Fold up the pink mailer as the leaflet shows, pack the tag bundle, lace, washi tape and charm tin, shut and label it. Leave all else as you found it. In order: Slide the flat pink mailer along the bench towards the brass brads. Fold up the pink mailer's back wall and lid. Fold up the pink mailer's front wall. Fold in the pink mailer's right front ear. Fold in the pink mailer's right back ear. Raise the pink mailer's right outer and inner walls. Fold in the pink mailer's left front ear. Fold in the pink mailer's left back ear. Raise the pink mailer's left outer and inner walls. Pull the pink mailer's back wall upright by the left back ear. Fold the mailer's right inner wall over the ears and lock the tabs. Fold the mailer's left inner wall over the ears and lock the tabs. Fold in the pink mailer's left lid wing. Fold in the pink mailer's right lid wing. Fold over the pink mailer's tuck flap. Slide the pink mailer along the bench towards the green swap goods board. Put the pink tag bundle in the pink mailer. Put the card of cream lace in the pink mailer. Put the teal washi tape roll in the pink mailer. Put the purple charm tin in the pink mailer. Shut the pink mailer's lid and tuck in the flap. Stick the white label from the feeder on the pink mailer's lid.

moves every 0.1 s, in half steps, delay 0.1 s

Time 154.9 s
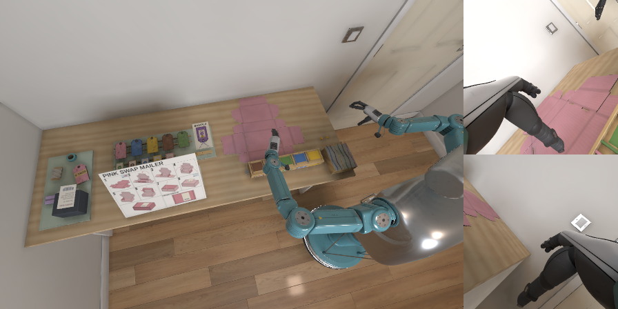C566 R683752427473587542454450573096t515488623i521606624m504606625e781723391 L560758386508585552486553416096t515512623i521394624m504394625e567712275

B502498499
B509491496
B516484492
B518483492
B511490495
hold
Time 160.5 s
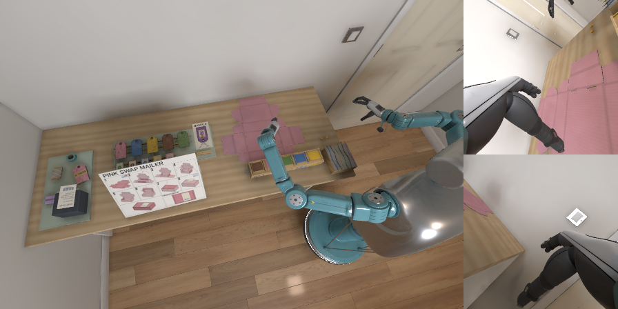C566 R690752436474587543455450574096t515488623i521606624m504606625e787723397 L552751399485592536441521422096t515512623i521394624m504394625e574735306

L465582501492518523500
L465584501491516520500
L469580501492514518500
L478576499494510515500
L487560499498506508500
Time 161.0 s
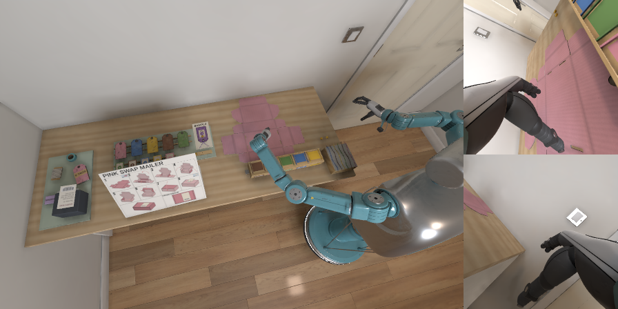C566 R690752436474587543455450574096t515488623i521606624m504606625e787723397 L543772398474591532428504431096t515512623i521394624m504394625e577738312

L496544500
L500524500499500502500
hold
hold
hold
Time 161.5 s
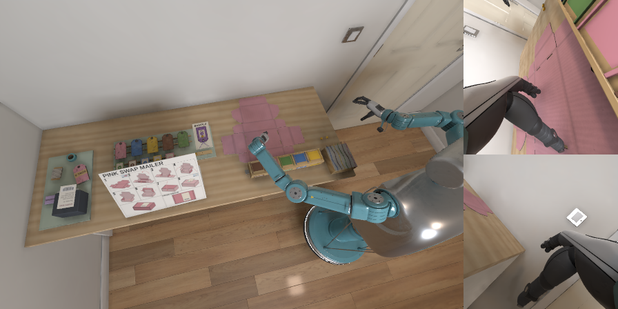C566 R690752436474587543455450574096t515488623i521606624m504606625e787723397 L542780398472591532427501432096t515512623i521394624m504394625e579741314

L500508500
L501520498
L501528498
L500526500
L500524500
hold
